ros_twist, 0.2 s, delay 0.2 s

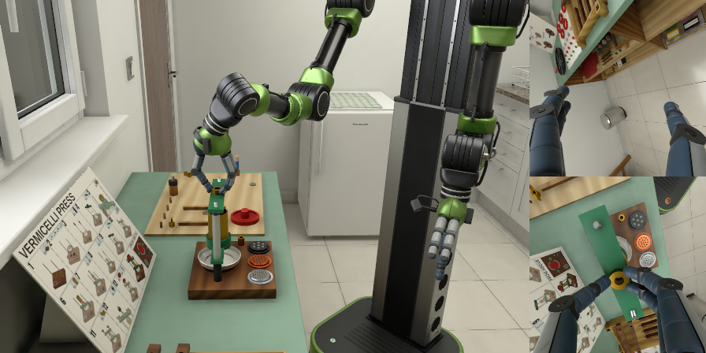R 685 -112 243, -5 3 -100, -58 81 6, 17, tips 0 -17 145, 12 16 147, -12 17 146. L 474 365 167, 67 24 -70, -66 -24 -71, 126, tips 0 75 145, 12 -74 147, -12 -74 147. Base. Camera 1292 731 683, -62 -69 -37, -74 67 1

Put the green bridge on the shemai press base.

right_twist: {linear: {x: -0.001, y: 0.000, z: -0.003}, angular: {x: 0.00, y: 0.01, z: 0.00}}
right_gripper: {position: 0.002}
right_thumb: {thumb_x: 0.000, thumb_y: -0.008, thumb_z: 0.004}
right_index: {index_x: 0.000, index_y: -0.002, index_z: -0.005}
right_middle: {middle_x: 0.000, middle_y: 0.000, middle_z: 0.000}
left_twist: {linear: {x: -0.002, y: 0.000, z: 0.001}, angular: {x: 0.00, y: 0.00, z: 0.00}}
left_gripper: {position: 0.126}
left_thumb: {thumb_x: 0.000, thumb_y: 0.000, thumb_z: 0.000}
left_index: {index_x: 0.000, index_y: 0.000, index_z: 0.000}
left_middle: {middle_x: 0.000, middle_y: 0.000, middle_z: 0.000}
cmd_vel: {linear: {x: 0.000, y: 0.000}, angular: {z: 0.00}}
